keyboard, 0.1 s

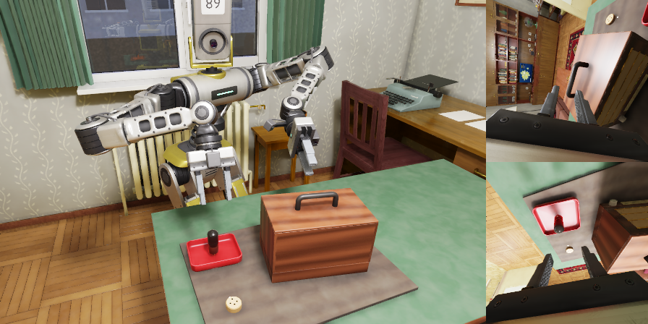R -68 457 715, 13 91 -40, 95 0 31, 55. L 168 394 762, 14 42 -90, -6 91 42, 30. Base. Camera 641, 0 45 89, 100 0 0

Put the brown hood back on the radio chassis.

esc
